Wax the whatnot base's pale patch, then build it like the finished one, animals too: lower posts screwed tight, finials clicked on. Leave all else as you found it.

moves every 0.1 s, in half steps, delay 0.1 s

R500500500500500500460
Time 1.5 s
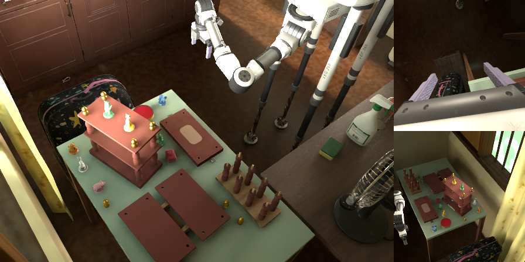C552 R518778592500600500557500418110e558754518

R496502483499494502460e510482487
R489504457499486502460e530458462
R479506426497478503500e550428442
R472508401496470505460e569402432
R469510385493466506466e572416442
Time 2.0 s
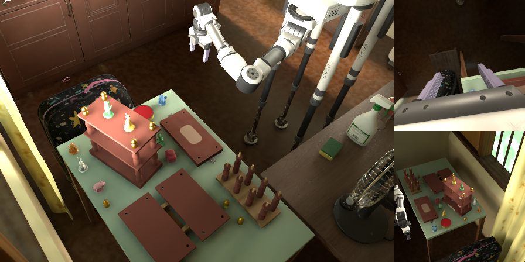C552 R515779581498600498566500425079e564746511

R469510381493464506500e564464456
R466510382493464506500e553492467
R466512382493464506500e547502473
R469510381492464505500e538500480
R471510381492464505500e532498484
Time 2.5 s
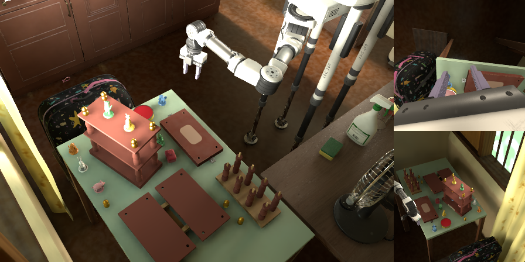C552 R506782549495599491587500451052e580735500

R468510383492464503500e521498489
R468508383490464503500e516494493
R471512381490466503500e508496497
R471512381490466503500
R468508383490464503500
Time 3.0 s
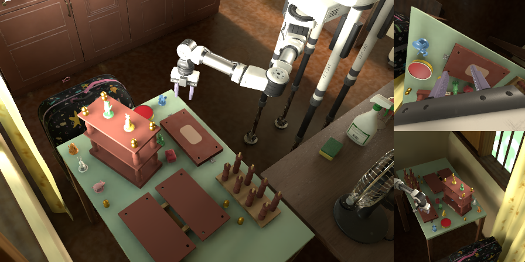C552 R499785517497598482598500482052e586735497

R470510383491464501500e482496508
R470510383491464501500e472494513
R470510383489464500500e468494517
R470512383489466500500e452498524
R469510385490466498500e441498535
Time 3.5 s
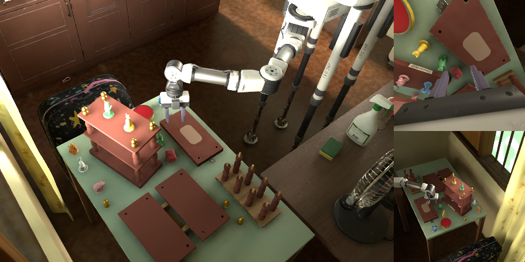C552 R491788485505596474599499515052e580734500

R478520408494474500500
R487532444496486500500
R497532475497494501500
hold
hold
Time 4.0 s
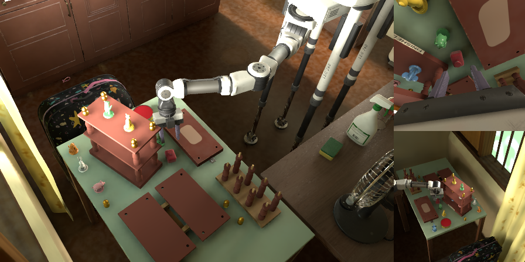C552 R487794468510595471595500532052e570736506

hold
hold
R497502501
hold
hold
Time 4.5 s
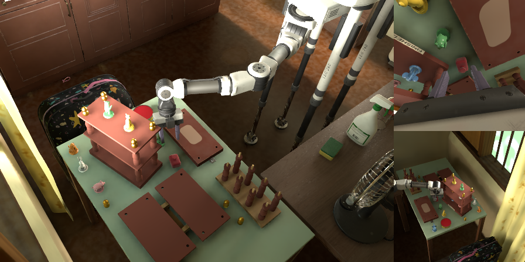C552 R487794468509595471595500531052e570737506

hold
R505510493
R508520484
R515532473498498499500
R519538469
R518544470
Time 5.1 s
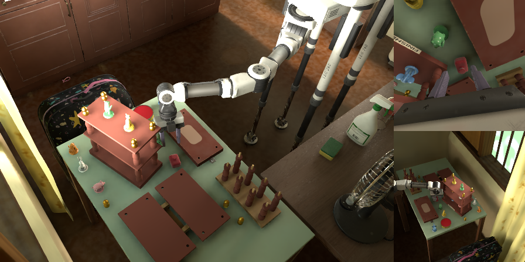C552 R489798465510595471595500532052e571739506

R512548475
R508552479
R506552483500498500500e493522506
R505542487e493514506
R502528490
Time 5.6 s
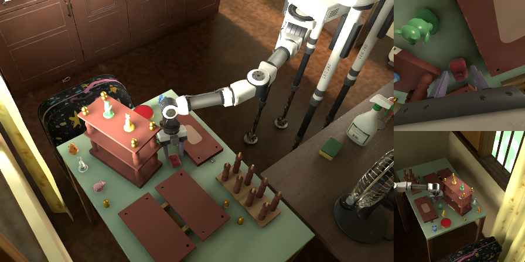C552 R492811459510595470595500533052e571745506

R501514496
R500504500
hold
R500500500500500500460
R498500499500500500460
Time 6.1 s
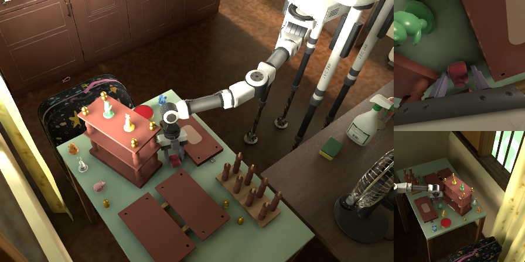C552 R493815458510595470594500533052e571747506

R500500500500500500460
R500498500500502500460
R500498500500500500490
R500500500500500500490
R500500500500500500490
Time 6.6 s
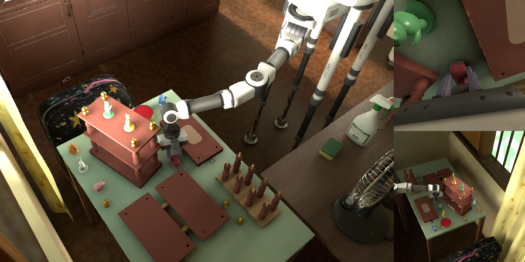C552 R492815458510595470595500533032e571747506

R500500500500500500490
hold
hold
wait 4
R501498498
hold
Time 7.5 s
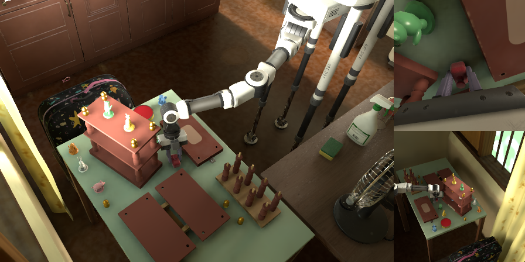C552 R492815458510595470595500533031e571747507

hold
hold
R500488500
R499472502
R499450515500504500500
R497436531500508500500
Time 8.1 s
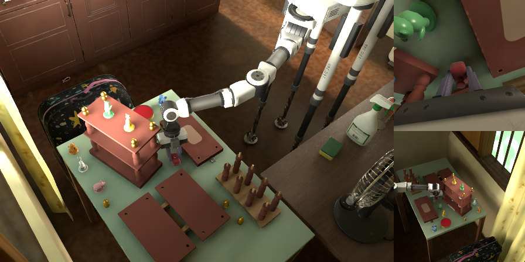C552 R492809459510595470595500532031e572744505

R488428553498514499500e517458485
R477428575499518497500
R464438589501520498500
R449450594503522499500
R440466595503522499500e459482529
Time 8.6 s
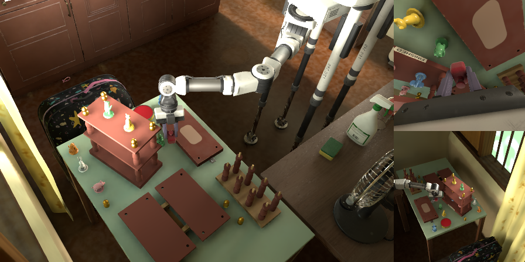C552 R486793476506595469598500518031e574737504

R433478594501522498500e446484539
R429490595500522500500e444492545
R427502594501522503500e448502546
R429514590501522503500e444508551
R429526588500522500500e443516559
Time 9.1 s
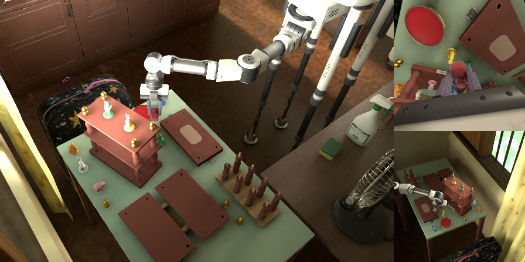C552 R468789501500595469600499498031e560734514

R432544583499520502500e444520562
R440556573499518502500
R460556547499512502500
R481544521502506501500
R497532503
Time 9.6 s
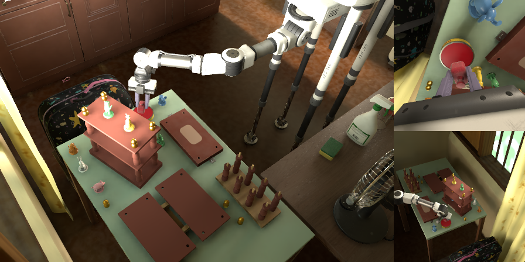C552 R454802519495595469598500483031e547740529

R500522500
hold
hold
R500500500
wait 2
R502506501
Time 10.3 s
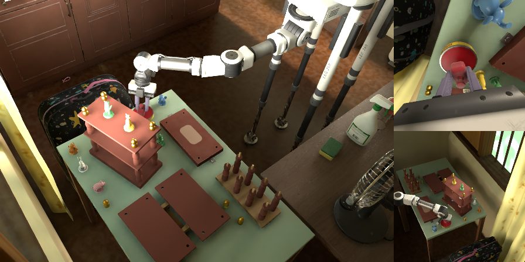C552 R453806519495595470598500482031e547743530

R504514501
R502518501
R500516500
R500510500
hold
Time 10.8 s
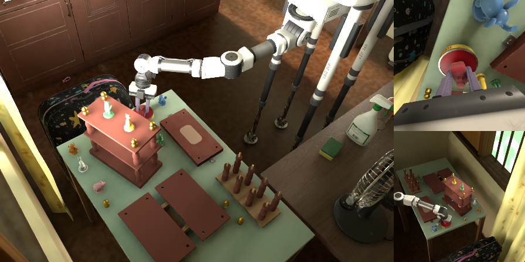C552 R454809519495595470598500482031e547744530

hold
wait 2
R499502497
R501504498499500502500
R502506505
R502506505500500500500
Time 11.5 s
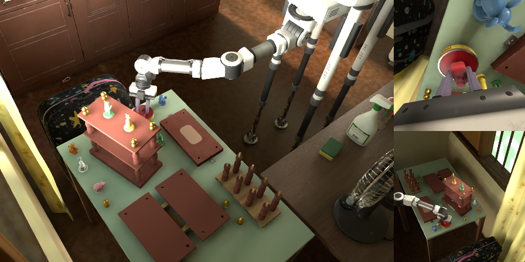C552 R454809519494595469598501482031e548745529

R497506501
hold
R502506501
R504506501
R502506501
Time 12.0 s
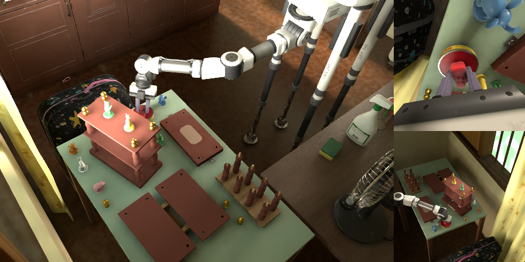C552 R454809519494595469598500482032e547745530

hold
R500506500
hold
hold
R500488500
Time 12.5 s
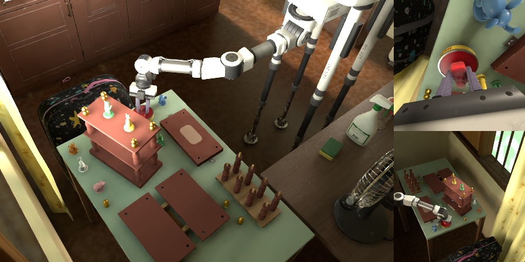C552 R454809519494595469598500482031e547745530

R507478498500502500500
R538474485500516500500
R576480469500532500500
R602486458500542500500e616490382
R611492457501546498500e627492395
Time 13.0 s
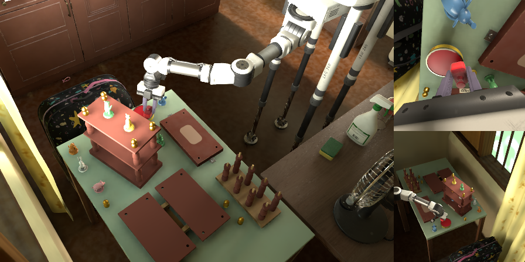C552 R464805515489595470594501467031e557743518

R615494459501548498500e632494409
R615498457501550498500e632496425
R615496457501550498500e635494439
R612498460501546498500e634498453
R580512471501534498500e596506473
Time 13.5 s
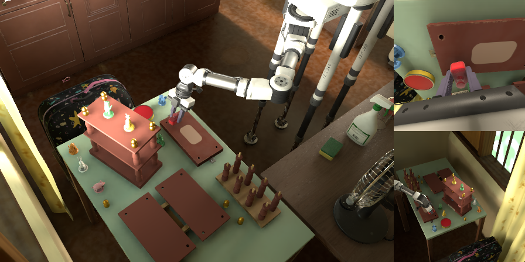C552 R497803503477595479568500427031e599742493

R543528484501518498500e554514489
R515532495e516512498
R505524498
R501512498
hold
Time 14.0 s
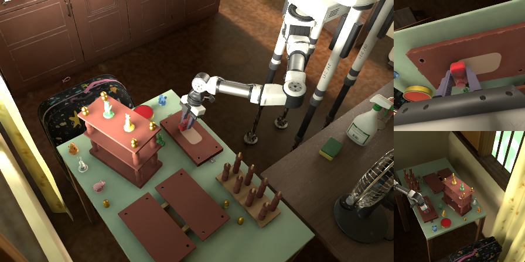C552 R503809501476595481562500422031e605744492

hold
R505504493
R514504482
R525504469
R534506455
R542506446
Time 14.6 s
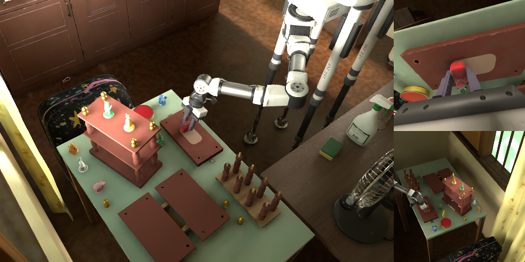C552 R505809498476595481562500422032e608744491

R546506443
R537506443
R520506443
R497506463
R474506501
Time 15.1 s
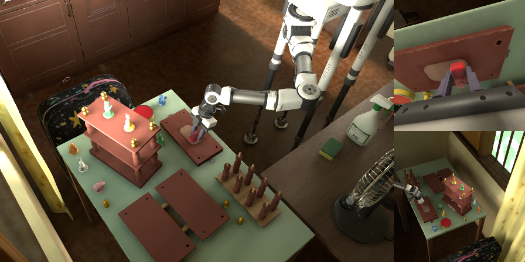C552 R514809484476595481562500422032e619746490

R458506535
R454506553
R454506557
R454506557
R470506549
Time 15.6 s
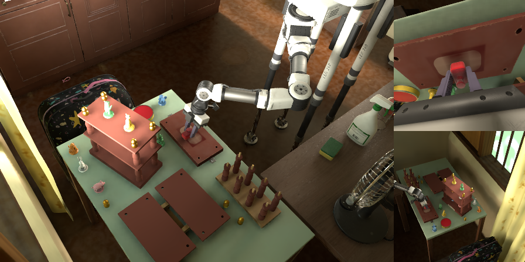C552 R505809491476595481562500422032e609747491

R504506534
R531506508
R542506475500502500500
R544506453
R545506445
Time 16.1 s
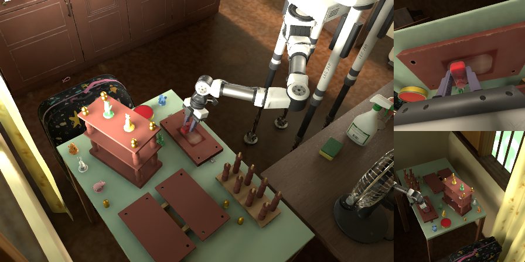C552 R507809496476595481562500421031e610748491

R539506444
R527506442
R508506458
R479506494
R458506526
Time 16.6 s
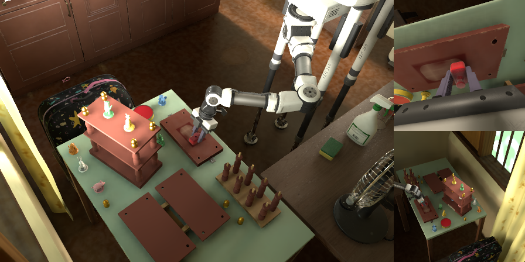C552 R514809482476595481562500421032e619749491

R452506546
R455506555
R454506557
R467506552
R497506542
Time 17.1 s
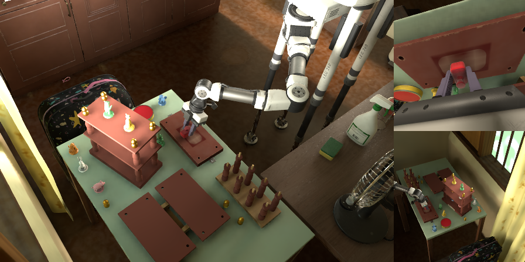C552 R503809493476595481562500421032e608750492

R523506519
R537506482
R543506456
R545506445
R541506443
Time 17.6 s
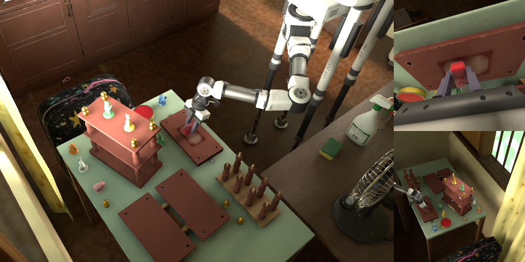C552 R508809494476595481562500421032e613752492

R536506441
R515506455
R484506485
R459506518
R452506541
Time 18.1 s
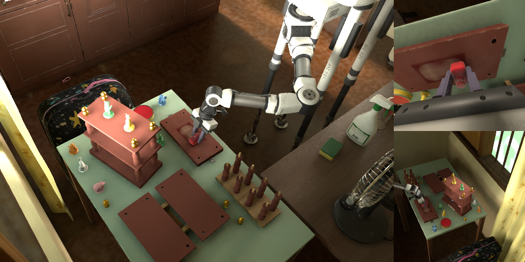C552 R514809483476595481562500421031e618752491

R454506553
R455506555
R459506551
R467506541
R478506528
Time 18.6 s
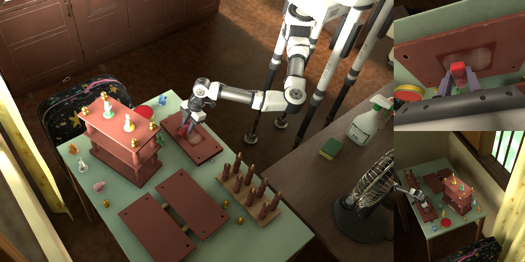C552 R502809494476595481562499421032e606753493

hold
R496506505
hold
hold
R497490501
R497474501500496500500
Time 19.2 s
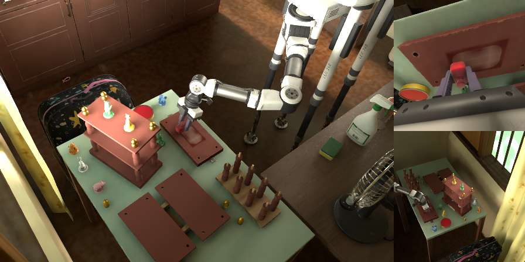C552 R500809498476595481562500421032e603754493

R496442488500484500500
R492420471500468500500e479458498
R483436438500448500500e464460503
R475470409500434500500e451474511
R472494395500428500500e440484517
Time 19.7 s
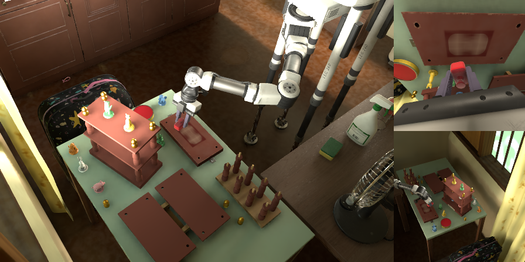C552 R496794486484595474585500448031e596746494

R472500395500428500500e435490524
R475514403499426502500e426494529
R479534417497426501500
R486564441498428499500
R492588465498434499500
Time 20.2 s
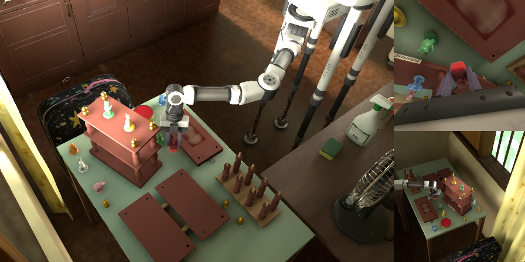C552 R491799463502595470600500506031e580744501

R498580484497456501500
R500558494497480501500
R501536498
R500524500
hold
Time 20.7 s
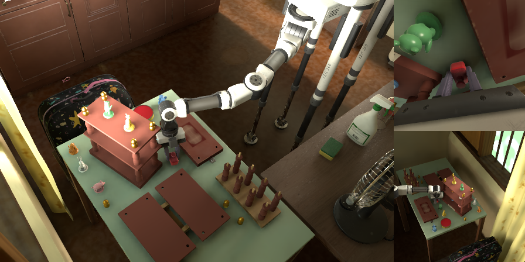C552 R490815460510595470594500533031e569752508

R500508500
hold
hold
R499508502
R497506503500500500518
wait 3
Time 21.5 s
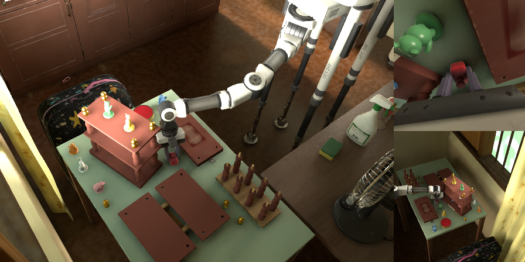C552 R490815460510595470594500533031e569752509

hold
R500502500
hold
hold
hold
R496474509e502482494
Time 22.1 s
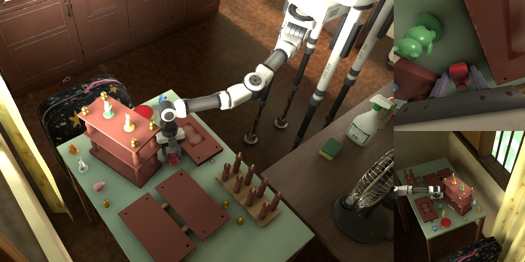C552 R490815461510595470594500533049e569752509

R492442521500504500500
R490408526502520501500
R491392529504538501500
R490390537506556500500e534452472
R488406547507568498500e530456477
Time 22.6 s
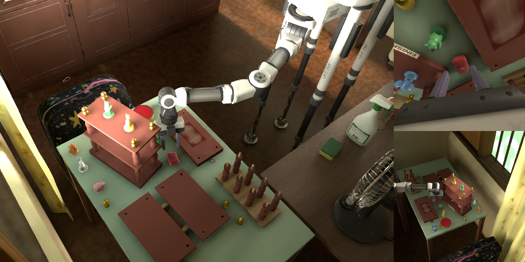C552 R488798466505595470598501519049e573745505

R485438561509574499500e531474482
R483466571509576499500e520490486
R481486576508578497500e516502493
R482496579506578496500e508506497
R483502582506576496500e498504499
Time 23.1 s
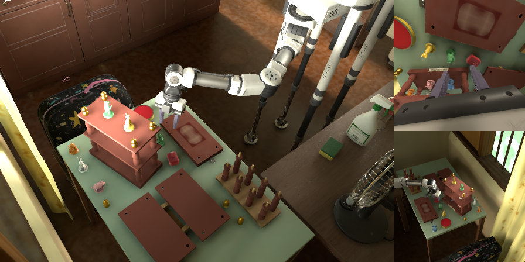C552 R484783482489597479589500454049e580739500

R483502582507576494500
R483500583507576494500
R485500584505578493500
R488502581503578493500e478500513
R486502580501578492500e472494517
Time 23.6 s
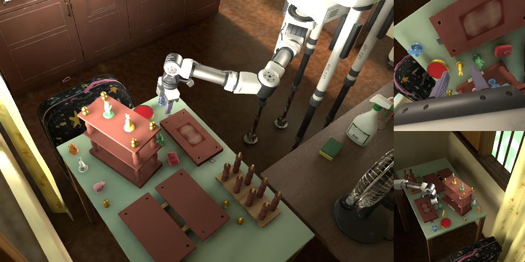C552 R479783506486599495530500405049e576741502

R486500580501576492500e469492520
R488500581501576492500e465496523
R489500579498576493500e467494524
R487502579496578494508
R489506573496578494500
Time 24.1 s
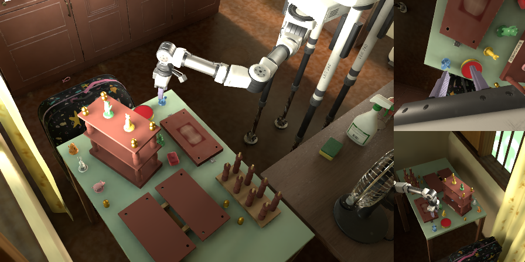C552 R476783526492600503467500406049e569739507

R490514565496576494500
R493538547496576494500e474510524
R495560530493572495500e483512517
R499566515494550498500
R500556506498526499500
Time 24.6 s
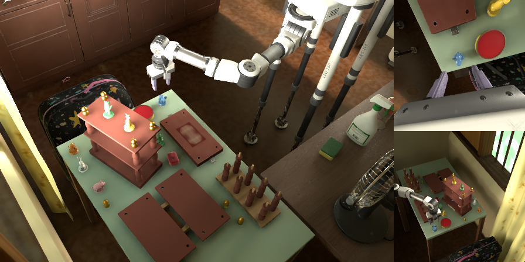C552 R474791540500600501414500449057e561740514

R500532500500510500500
hold
hold
hold
R501514498
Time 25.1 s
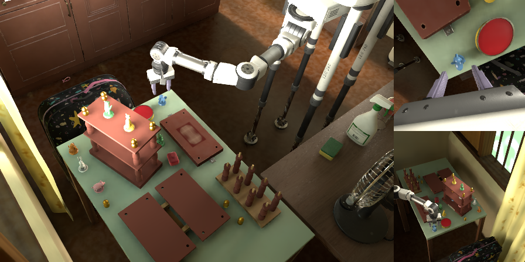C552 R474799541500600500408500460057e561744514

R501530498
R500546500
R498554499
R498558499
R501556498e503524503
